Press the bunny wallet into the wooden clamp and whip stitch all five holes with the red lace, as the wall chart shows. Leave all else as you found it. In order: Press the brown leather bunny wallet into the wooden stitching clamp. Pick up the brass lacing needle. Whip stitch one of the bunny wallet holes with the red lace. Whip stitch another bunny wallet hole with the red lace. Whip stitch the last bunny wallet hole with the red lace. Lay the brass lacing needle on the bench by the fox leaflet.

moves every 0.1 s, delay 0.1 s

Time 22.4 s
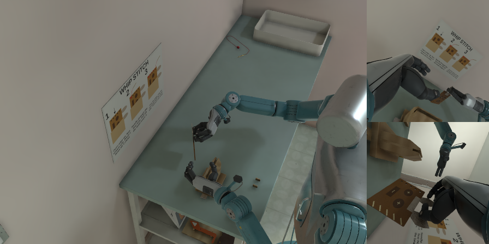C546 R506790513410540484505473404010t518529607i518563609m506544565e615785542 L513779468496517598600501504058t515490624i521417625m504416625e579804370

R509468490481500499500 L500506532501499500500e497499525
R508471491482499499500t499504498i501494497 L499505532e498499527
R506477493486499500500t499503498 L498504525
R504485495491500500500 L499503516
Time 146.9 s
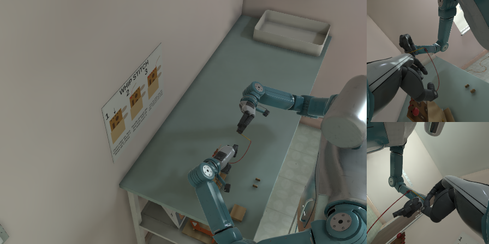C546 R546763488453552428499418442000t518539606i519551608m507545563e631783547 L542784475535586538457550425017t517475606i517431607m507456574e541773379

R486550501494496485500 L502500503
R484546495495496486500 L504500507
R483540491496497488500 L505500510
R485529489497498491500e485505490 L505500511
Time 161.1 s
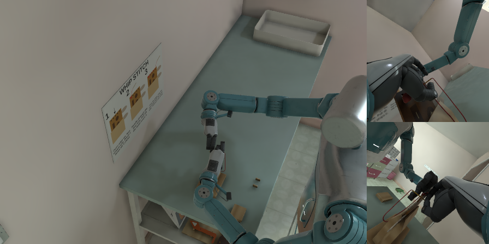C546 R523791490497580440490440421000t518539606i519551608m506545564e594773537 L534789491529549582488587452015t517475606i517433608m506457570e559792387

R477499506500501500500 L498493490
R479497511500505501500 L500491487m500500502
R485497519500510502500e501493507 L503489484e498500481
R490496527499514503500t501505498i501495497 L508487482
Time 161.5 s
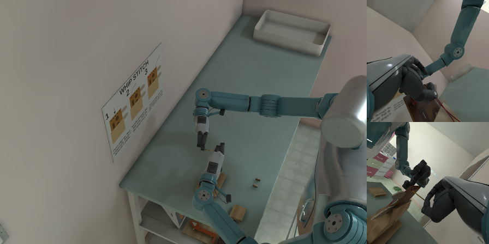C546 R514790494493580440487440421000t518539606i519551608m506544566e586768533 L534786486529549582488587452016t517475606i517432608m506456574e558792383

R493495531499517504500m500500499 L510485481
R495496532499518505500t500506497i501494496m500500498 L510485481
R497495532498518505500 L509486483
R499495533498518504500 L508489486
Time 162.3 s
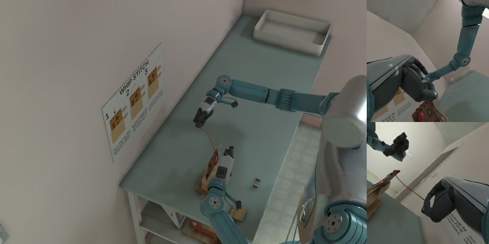C546 R511786522456574450458434438000t518539606i519551608m506545563e607774546 L540776474529549582488587452016t517475606i517432608m506457574e559793368

R505495534499518504500 L505495493
R505495534498518504500 L505495494
R506494535498518504500 L504495495
R508494538498518504500 L502497496
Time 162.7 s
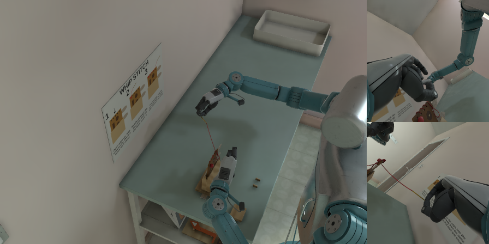C546 R513783536440570462448430452000t518539606i519551608m506545563e619775551 L542774471529549582488587452016t517475606i517432608m506457574e560793365

R510494541499518505500 L501499498
R511494543499518505500
R511493543498518504500e524498505
R510494539498516504500e520497504
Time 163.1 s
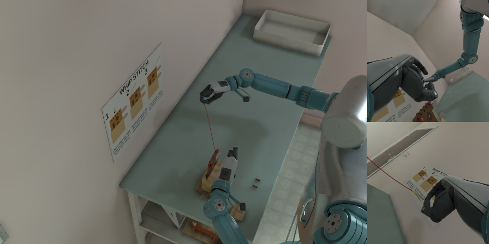C546 R517780554428566479442425468000t518539606i519551608m506545563e630776553 L543774471529549582488587452016t517475606i517432608m506457574e560793364

R507495530499513503500e514499502 L500499500
R504497519500508502500e508500500
R502499508
R501500502500501500500
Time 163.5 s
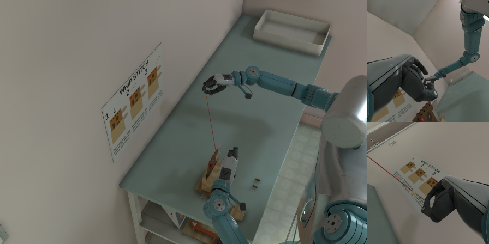C546 R520778566423563489440423478000t518539606i519551608m506545563e636775554 L543773471529549582488587452016t517475606i517432608m506457574e560793364

hold
hold
hold
R499500503
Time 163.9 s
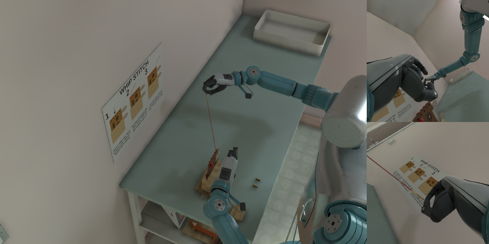C546 R520778566423563490440423479000t518539606i519551608m506545563e637775554 L543774471529549582488587452016t517475606i517432608m506457574e560792364

R499499505
R499499506
R499498506
hold
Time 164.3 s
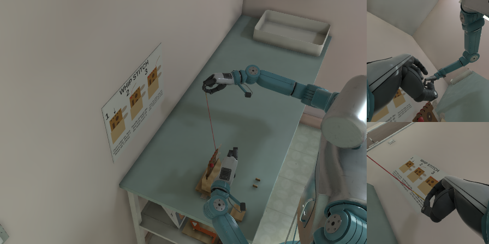C546 R520778567423563490440423478000t518539606i519551608m506545563e636775554 L543774470529549582488587452016t517475606i517432608m506457574e560792364

hold
hold
hold
hold
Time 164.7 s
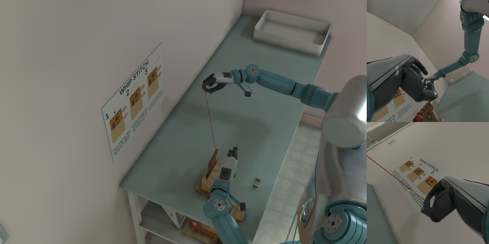C546 R519778568423563490440423479000t518539606i519551608m506545563e635775554 L543774471529549582488587452016t517475606i517432608m506457574e560792364

hold
R500507497500500496500
R499515493500500492500
R498524488500500487500
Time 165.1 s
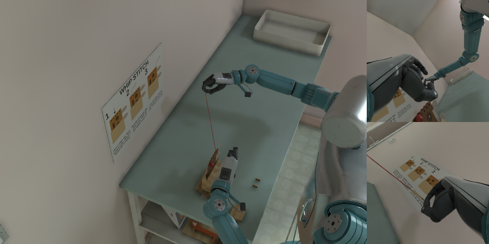C546 R519780567425566490437425479000t518539606i519551608m506545563e635774554 L543774471529549582488587452016t517475606i517432608m506457574e560792364

R498530484499500484500
R498533483499500482500
R498535482499499482500
R498535483499499481500
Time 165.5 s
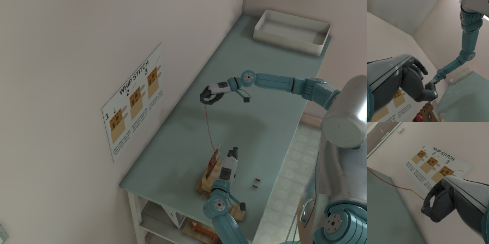C546 R519793561442581489422441479000t518539606i519551608m506545563e635768558 L543774471529549582488587452016t517475606i517432608m506457574e560792364

R498534483499500481500
R498534483500500482500
R497535482500500482500
R497536481500500483500
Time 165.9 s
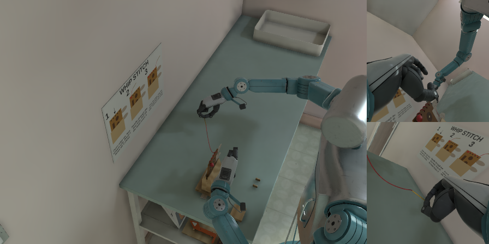C546 R519808553465593487409463480000t518539606i519551608m506545563e629766558 L543774471529549582488587452016t517475606i517432608m506457574e560792364

R497536480499500484500
R498537479499500485500e478507490
R498535481500500487500e479507489
R498530486500500491500e484507490
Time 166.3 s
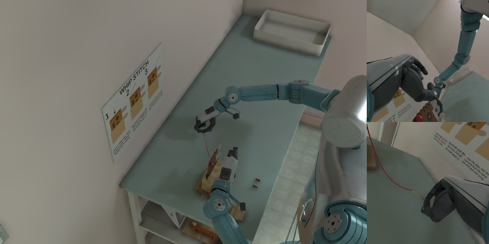C546 R519824545487598486403485480000t518539606i519551608m506545563e619769555 L543774471529549582488587452016t517475606i517432608m506457574e560792364

R499523492500500495500
R500516497
R500509499
R500505499
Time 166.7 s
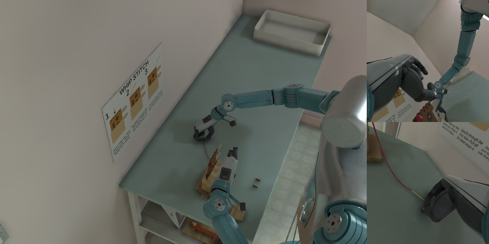C546 R519833542494599486402491480000t518539606i519551608m506545563e614772551 L543774471529549582488587452016t517475606i517432608m506457574e560793364

R500502500
hold
hold
Rt500504498i501496498
Rt500501500i500499500
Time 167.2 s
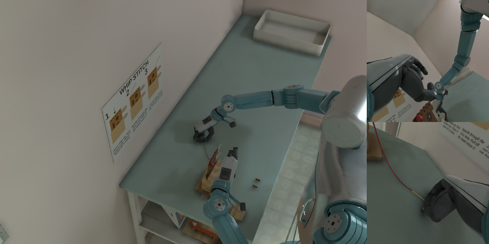C546 R518834542494599486402491480000t518539606i519551608m506545563e614772551 L543774471529549582488587452016t517475606i517432608m506457574e560793364

R500500500500500499500t500499500i500501500
Rt500498500i500502500
R500500500500499499500t500497500i500503500
R500500500500499499500t500496500i499503500
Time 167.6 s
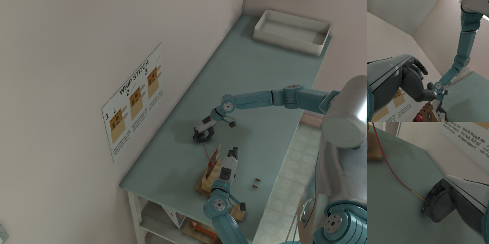C546 R519834542495599486402492480000t518538606i519552608m506545563e614772551 L543774471529549582488587452016t517475606i517432608m506457574e560793364

R500500500501500498500t500492501i499509500m500499503
R500499500t499490500i498513500m500498507
R500494500t499490500m500498507
R500487501t499493501m500499507
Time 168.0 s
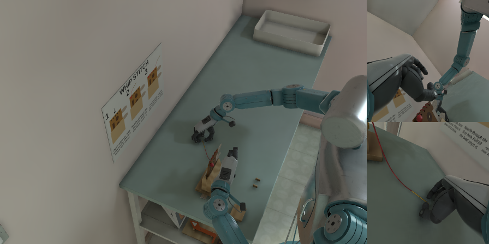C546 R519833542497599487402494479009t518529607i518563608m506544567e613772551 L543774471529549582488587452016t517475606i517432608m506457574e560793364

R503477502t500499500m500500505
R507469503t500502500
R512461506
R515455508m500500501
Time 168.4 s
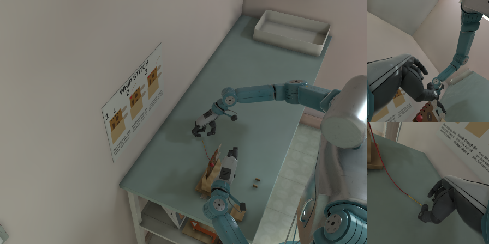C546 R521823543497599487402494479014t517527607i517567608m506543573e615768554 L543774471529549582488587452016t517475606i517432608m506457574e560793364

R517453509
R518455509
R515463508
R510473505
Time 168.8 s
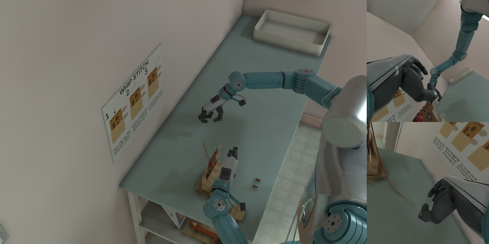C546 R528804547496599487402494480013t517527607i517567608m506543574e623759560 L543774471529549582488587452016t517475606i517432608m506457574e560793364

R505485503
R502495501
hold
hold
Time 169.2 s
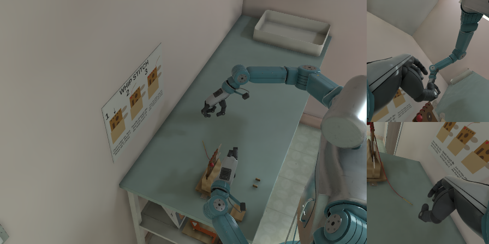C546 R530798548497599487402494479013t517527607i517567608m506543574e626756562 L543774471529549582488587452016t517475606i517432608m506457574e560793364

hold
hold
hold
hold
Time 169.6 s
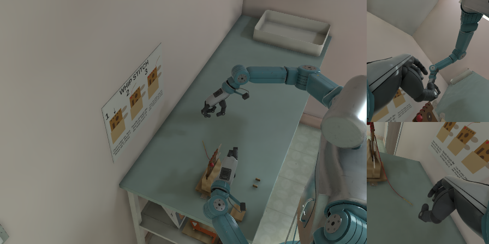C546 R530799548497599487402494479013t517527607i517567608m506543574e626756562 L543774471529549582488587452016t517475606i517432608m506457574e560793364

hold
hold
hold
hold
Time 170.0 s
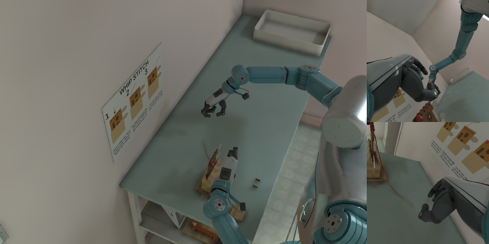C546 R530799548497599487402494479013t517527607i517567608m506543574e626756562 L543774471529549582488587452016t517475606i517432608m506457574e560793364

done
